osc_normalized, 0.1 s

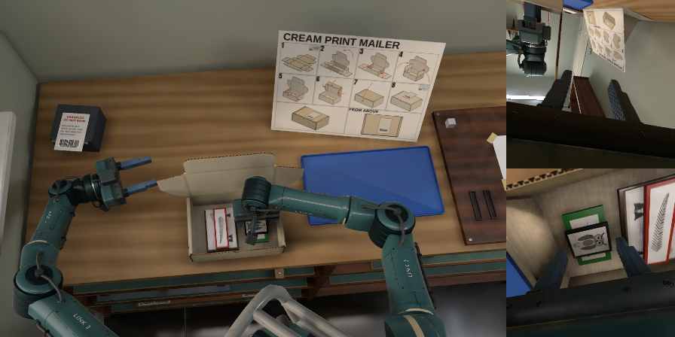R 442 16 41, 0 0 -100, 0 100 0, 71. L 558 269 157, 22 -97 -4, 98 22 0, 54. Base. Camera 63 62 1298, 39 -4 -92, -10 -100 0

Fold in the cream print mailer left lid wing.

[-0.026, -0.012, 0.147, 0.047, 0.001, -0.049, -0.29, 0.000, 0.000, 0.000, 0.000, 0.000, 0.000, 0.03, 0.000, 0.000, 0.000]
